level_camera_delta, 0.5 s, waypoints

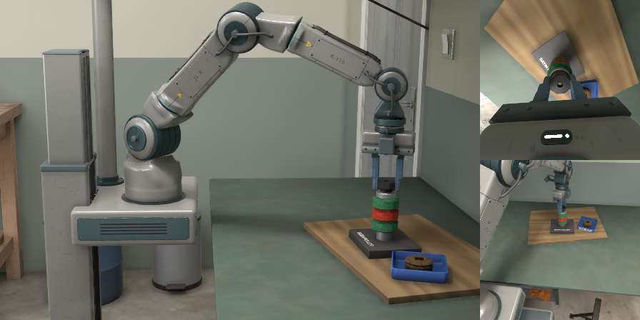R 329 389 1513, 0 100 0, 95 0 -31, 38. Base. Camera 549, 0 22 98, 100 0 0

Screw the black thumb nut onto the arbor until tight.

R499500500501628500490 B500500500
